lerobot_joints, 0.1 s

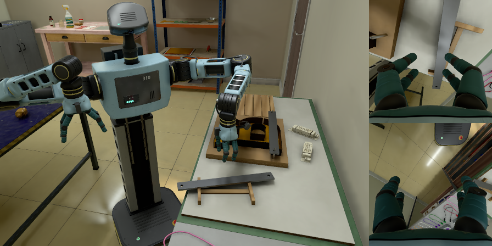R joints 129 73 -96 125 -62 109 146, 337 -271 315, 0 0 -100, 0 100 0, 112, tips 19 -66 131, 19 66 131, -19 66 131, -19 -66 131. L joints 103 50 -104 101 -83 84 35, 483 217 145, 0 0 -100, 97 -26 0, 52, tips 19 34 131, 19 -34 131, -19 -34 131, -19 34 131. Torso joints 691. Base. Camera 1204 -296 794, -78 37 -50, 44 90 -3
{"right_j1.pos": 129.1, "right_j2.pos": 73.0, "right_j3.pos": -95.6, "right_j4.pos": 124.6, "right_j5.pos": -61.7, "right_j6.pos": 109.1, "right_j7.pos": 145.9, "right_grip.pos": 100, "right_thumb_x.pos": 18.6, "right_thumb_y.pos": -65.9, "right_thumb_z.pos": 131.1, "right_index_x.pos": 18.6, "right_index_y.pos": 65.7, "right_index_z.pos": 131.2, "right_middle_x.pos": -18.6, "right_middle_y.pos": 65.7, "right_middle_z.pos": 131.2, "right_ring_x.pos": -18.6, "right_ring_y.pos": -65.7, "right_ring_z.pos": 131.2, "left_j1.pos": 102.6, "left_j2.pos": 50.2, "left_j3.pos": -104.5, "left_j4.pos": 101.2, "left_j5.pos": -83.1, "left_j6.pos": 84.0, "left_j7.pos": 34.5, "left_grip.pos": 46, "left_thumb_x.pos": 18.7, "left_thumb_y.pos": 34.3, "left_thumb_z.pos": 131.3, "left_index_x.pos": 18.6, "left_index_y.pos": -33.7, "left_index_z.pos": 130.9, "left_middle_x.pos": -18.6, "left_middle_y.pos": -33.7, "left_middle_z.pos": 130.7, "left_ring_x.pos": -18.6, "left_ring_y.pos": 33.8, "left_ring_z.pos": 130.8, "t1.pos": 691.4, "forward.pos": 0.0, "left.pos": 0.0, "turn_left.pos": 0.0}

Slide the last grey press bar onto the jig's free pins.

{"right_j1.pos": 129.1, "right_j2.pos": 73.0, "right_j3.pos": -95.6, "right_j4.pos": 124.6, "right_j5.pos": -61.7, "right_j6.pos": 109.1, "right_j7.pos": 145.9, "right_grip.pos": 100, "right_thumb_x.pos": 18.6, "right_thumb_y.pos": -65.8, "right_thumb_z.pos": 131.2, "right_index_x.pos": 18.6, "right_index_y.pos": 65.7, "right_index_z.pos": 131.2, "right_middle_x.pos": -18.6, "right_middle_y.pos": 65.7, "right_middle_z.pos": 131.2, "right_ring_x.pos": -18.6, "right_ring_y.pos": -65.7, "right_ring_z.pos": 131.2, "left_j1.pos": 101.8, "left_j2.pos": 46.7, "left_j3.pos": -103.8, "left_j4.pos": 98.9, "left_j5.pos": -82.5, "left_j6.pos": 83.8, "left_j7.pos": 32.3, "left_grip.pos": 47, "left_thumb_x.pos": 18.7, "left_thumb_y.pos": 34.9, "left_thumb_z.pos": 131.1, "left_index_x.pos": 18.6, "left_index_y.pos": -34.0, "left_index_z.pos": 130.9, "left_middle_x.pos": -18.6, "left_middle_y.pos": -34.0, "left_middle_z.pos": 130.7, "left_ring_x.pos": -18.6, "left_ring_y.pos": 34.2, "left_ring_z.pos": 130.8, "t1.pos": 691.4, "forward.pos": 0.0, "left.pos": 0.0, "turn_left.pos": 0.0}
